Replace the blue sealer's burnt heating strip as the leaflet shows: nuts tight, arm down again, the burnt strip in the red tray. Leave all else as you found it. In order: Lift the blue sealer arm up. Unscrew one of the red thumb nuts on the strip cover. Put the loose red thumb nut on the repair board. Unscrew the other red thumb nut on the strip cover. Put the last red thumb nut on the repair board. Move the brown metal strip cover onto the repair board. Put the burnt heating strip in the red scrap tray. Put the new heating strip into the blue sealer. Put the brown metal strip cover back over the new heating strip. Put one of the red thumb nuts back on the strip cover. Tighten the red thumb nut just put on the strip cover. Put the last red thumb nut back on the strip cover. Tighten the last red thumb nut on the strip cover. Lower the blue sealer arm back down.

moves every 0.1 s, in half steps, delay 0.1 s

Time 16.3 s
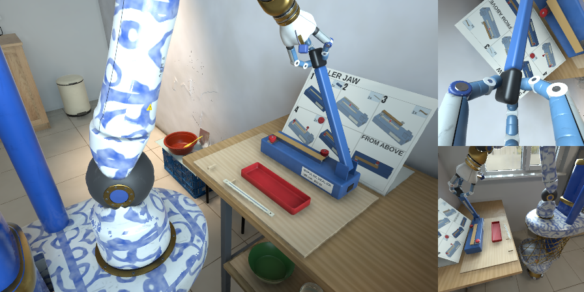C533 R567555448560573533429530564025t500477646i515512644m484512645e482500362

R569464410534502524500
R569472410534502524500e538510440
R570480408534500526500e556520430
R572488403534500526500
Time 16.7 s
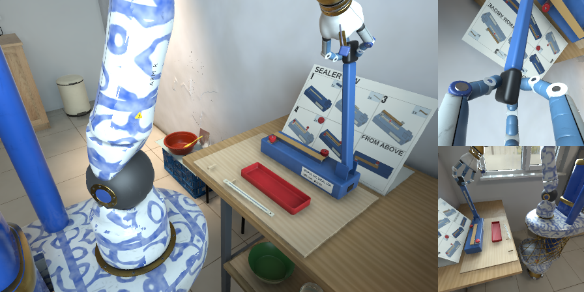C533 R580547430548572550427500569025t500477646i515512644m484512645e485500351

R566496408534498524500
R557502420529498520500
R546504439523500517500
R524502466513500509500
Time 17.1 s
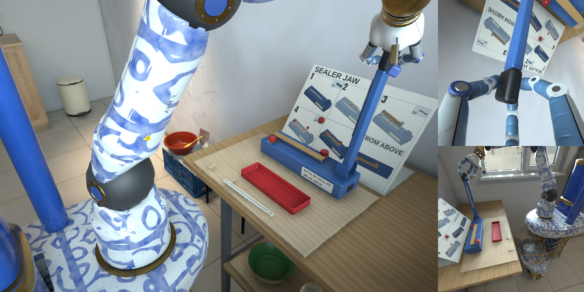C533 R594546412535566567429472565025t500476646i515512644m485512645e498507336

hold
hold
hold
hold
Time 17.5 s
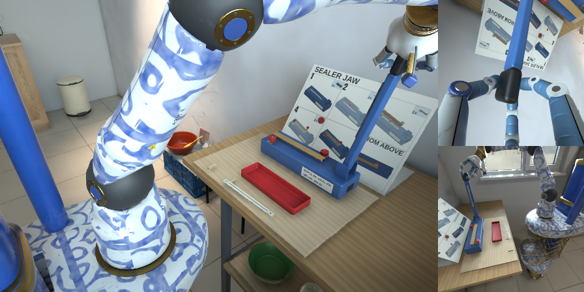C533 R597547408533563570430466563025t500476646i515511644m485512644e501510333

Rt500499501i504500502m496500502
Rt500482505i519508506m477511507
Rt500460505i541521506m463519506
Rt500450500i541523503m459522502
Rt500465496i533519497m468517496
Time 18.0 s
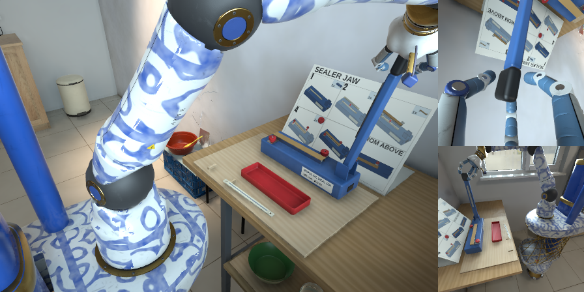C533 R597546408533563570430466563066t500456652i534520651m465521651e501510333

Rt500481495i521512495m478512495
Rt500491497i512507496
Rm494504498
hold
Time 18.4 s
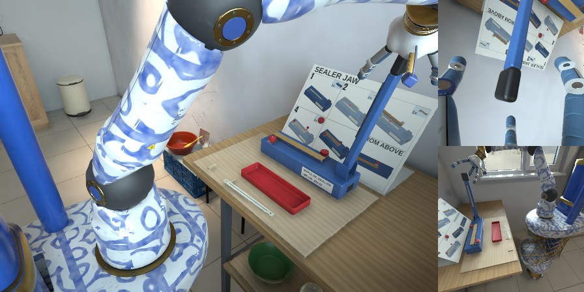C533 R597546408533563570430466563142t500419647i569540648m431539648e501510333

R498496496t500506500i498499500m501499500
R491478477t500513500i493496500m507496500
R477460459502502502500t500512500i490494500m510494500
R458456463507512514500t500509499i491495499m509495499
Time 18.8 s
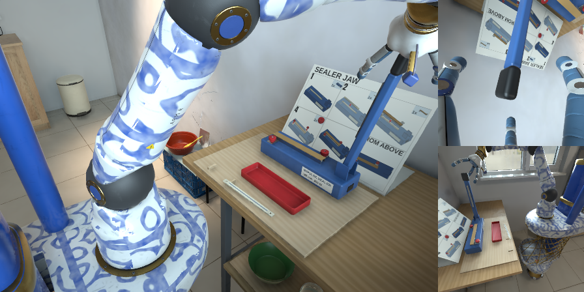C533 R596545406533563570431466563138t500424647i567539647m432539647e500509332

R443468483512524527500t500506499i492495499m509495499
R433494522521540547500t500505500i491495500m509495500
R429518554528554560500t500505500i490494500m510494500
R432534572530560568500t500506500i490494500m510494500
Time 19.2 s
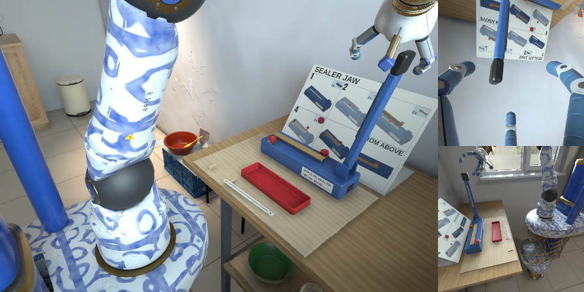C533 R585538403533563570451448570112t500435646i555532647m445532647e486502335

R436540574530560568500t500507500i490494500m510494500
R448546567528558568500t500508500i490494500m510494500
R461550558524556565500t500508500i490494497m510494496
R475546548512552561500t500508500i490494492m510494492
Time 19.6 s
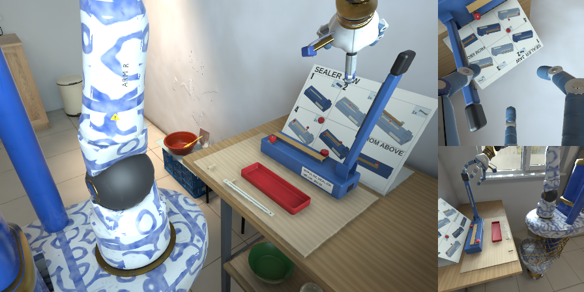C533 R571548420533564569525423559084t500444647i542524647m459523647e474498349

R486540537499548556500t500508500i489494488m511494488
R494538532495546552500t500510498i489494489m511494490
R498540530493548551500t500512493i490495494m510495494
R502542528491550547500t500512489i497498497m503498497
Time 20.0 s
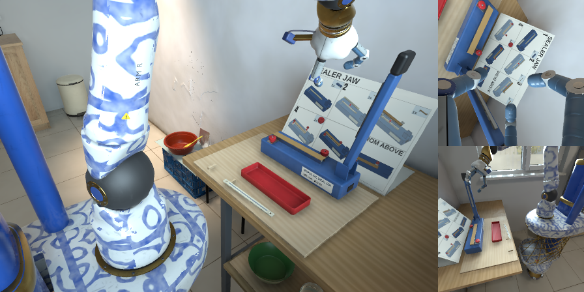C533 R568557427528574560567440543058t500454646i529516635m472516635e480499350

R506546528489552545500t500512489i497498499m503498499
R508550528489554543500t500510493i497498500m502499500
R510550525486556539500t500508497
R510550525486556535500t500502501i496498498m504498498
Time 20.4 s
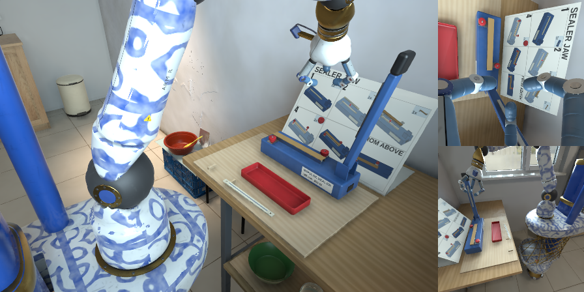C533 R569567433521587545594470514039t500470634i523513633m477513633e492503355

R510550527484558533500t500505498i486492491m515491491
R510550525484560531500t500497499i501500500m500500501
R510548525482562527500t500502499i503502502m497502502
R509548523481562523500t500500501i507504504m493504504
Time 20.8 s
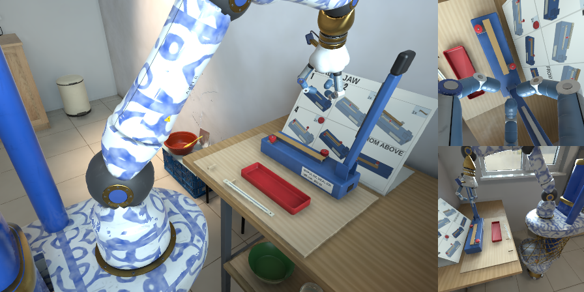C533 R571579438512595527596495473023t500475632i515508628m486508629e503510367

R511548521479562521500t500502500
R511546517477564519500
R513548515479564515500
R519564515485574509500e531560550
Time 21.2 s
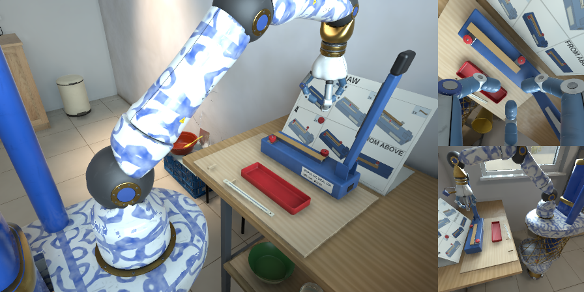C533 R573589442503600508574503432033t500475633i521512632m479512632e511521382

R525582515492584504500
R530590506496590502500
R532588496498592500500
R528574492500582498500
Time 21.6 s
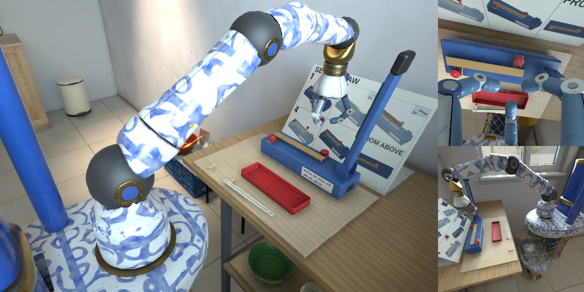C533 R578606444499600499522500402033t500475632i521512632m479512632e518534391

R522554493502562498500
R512528495502534498500
hold
R500500500
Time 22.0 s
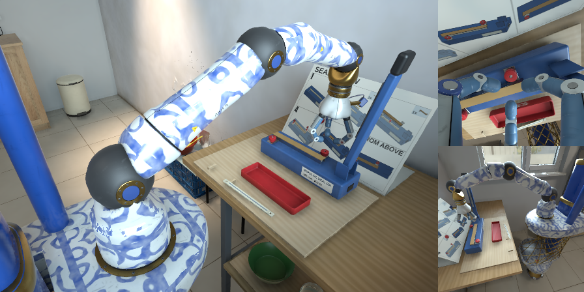C533 R583618443499600500475500403033t500475632i521512632m479512632e520540394

hold
R500502500
R500518500
R500536500
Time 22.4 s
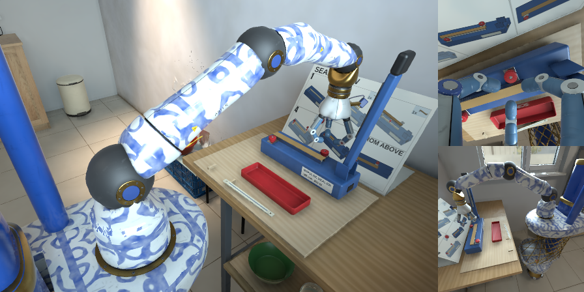C533 R583618443500600500475500403033t500475632i521512632m479512632e520540393

R500540500
R498532500
R498526500
R500522500
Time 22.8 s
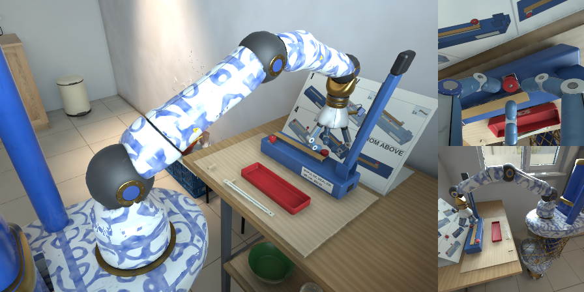C533 R583626443500600500475500403033t500475632i521512632m479512632e521542394

R500512500
hold
hold
Rt500506500i496498500m504498500
